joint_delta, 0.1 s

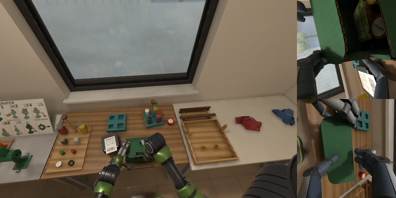R joints -31 -9 119 12 -107 25, 420 -3 197, 58 26 -77, 80 1 60, 39, tips 0 -28 145, 12 28 146, -12 27 146. L joints -16 -27 108 -7 -47 -10, 457 109 140, 89 -36 -28, -17 31 -94, 79, tips 0 49 146, 12 -48 146, -12 -48 147. Torso joints 816. Base. Camera 110 -7 971, 67 -7 -74, -10 -99 0

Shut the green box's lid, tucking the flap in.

R513512463519499493501t500499500i500500500m500500500 L501500498501503499500t500501500i500503500m500500500 B500500500
